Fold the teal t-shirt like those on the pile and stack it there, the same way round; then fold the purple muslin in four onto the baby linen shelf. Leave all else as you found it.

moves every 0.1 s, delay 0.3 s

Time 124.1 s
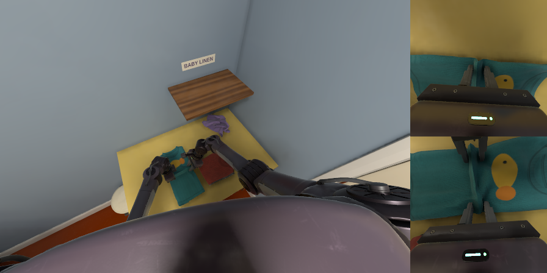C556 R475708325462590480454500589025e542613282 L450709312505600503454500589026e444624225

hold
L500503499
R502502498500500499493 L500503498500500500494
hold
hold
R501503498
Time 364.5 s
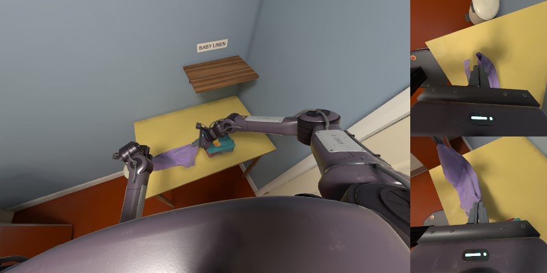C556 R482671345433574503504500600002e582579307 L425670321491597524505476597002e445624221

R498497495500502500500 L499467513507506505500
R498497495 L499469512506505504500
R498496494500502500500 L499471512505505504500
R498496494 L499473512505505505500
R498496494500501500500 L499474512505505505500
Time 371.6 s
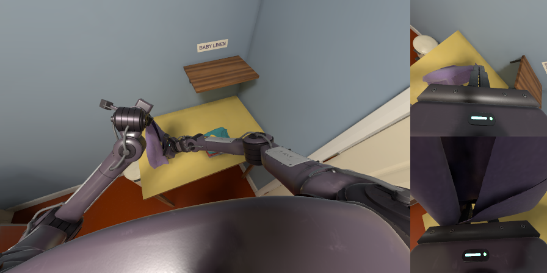C556 R433679340418556513515500599030e546598300 L436606347474564572552446566002e403607244

R533488497e536494505 L501491499505500502500
R535486496500501501504e538493503 L500490500504500502500
R531484498500501501500 L499487500505500502500
R526483498500502501500 L498487500505500502500
R521479498500502501500 L497485500505500502500
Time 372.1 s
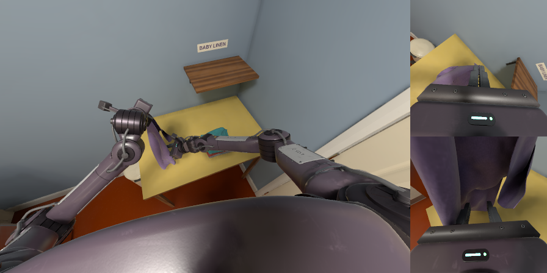C556 R445676339419556514517500598038e560596302 L436603347473559576553443563002e399604244

R518477498500502501504 L497484499505500501500
R517475499 L497483499505500501500
R516474499500501501500 L498483500504500502500
R513472499500502501500 L498482500504500502500
R512472499500502501503e516486501 L497483500504500501500
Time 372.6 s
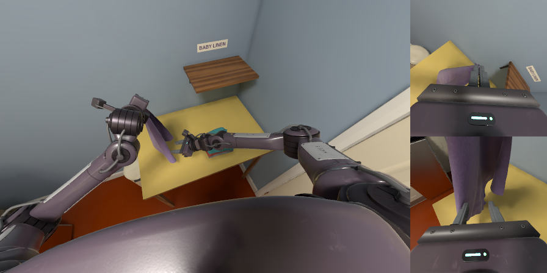C556 R458666339418555517521500598045e577591302 L434596348471551581554439558002e393599244

R510472499 L497483499504500501500
R508473499501501501500 L497484499503500501500
R505475499 L497486499503500501500
R504479499500501500500 L498488499503500501500
R503487500 L499492499
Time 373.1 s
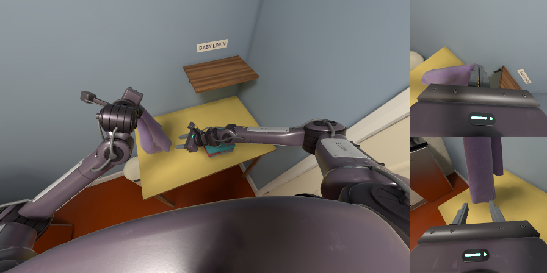C556 R466649339418554520524500597048e590583301 L432586348470543585556436553002e390595246

R501496499
hold
hold
L501499498
hold
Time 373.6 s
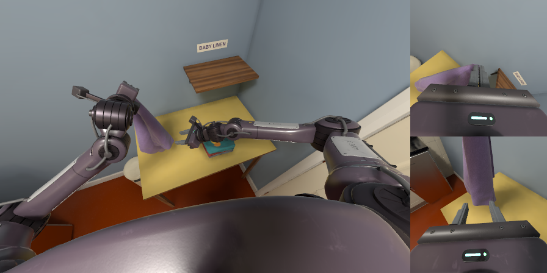C556 R467642339418553521525500597048e592580301 L430582348469540586557435551002e390594246

hold
L501499498
R500500499
hold
hold
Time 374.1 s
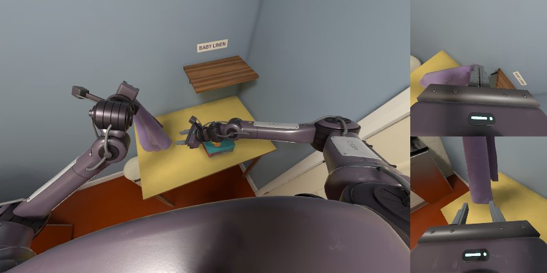C556 R467642339418553521525500597048e592580301 L430582348469540586557435551002e390594246

hold
hold
hold
hold
hold
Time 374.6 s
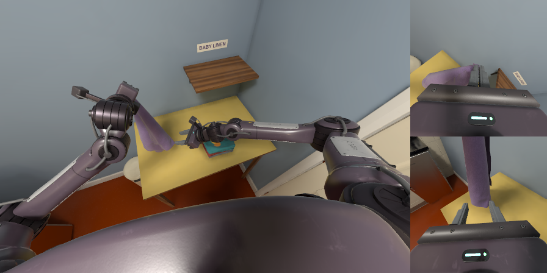C556 R467643339418553521525500597048e592581301 L430582348469540586557435551002e390594246

hold
hold
hold
hold
hold
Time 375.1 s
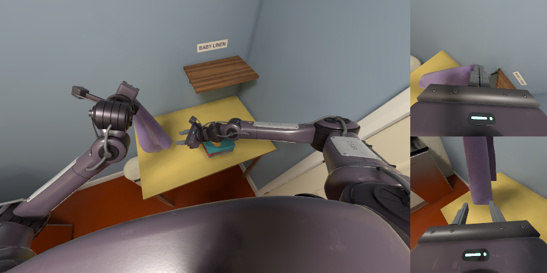C556 R467643339418553521525500597048e592581301 L430582348469540586557435551002e390594246

hold
hold
hold
hold
hold
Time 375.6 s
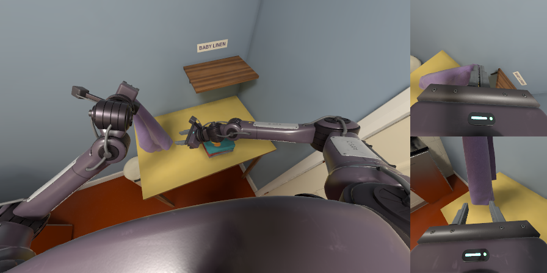C556 R467643339418553521525500597048e592580301 L430582348469540586557435551002e390594246

hold
hold
hold
hold
hold
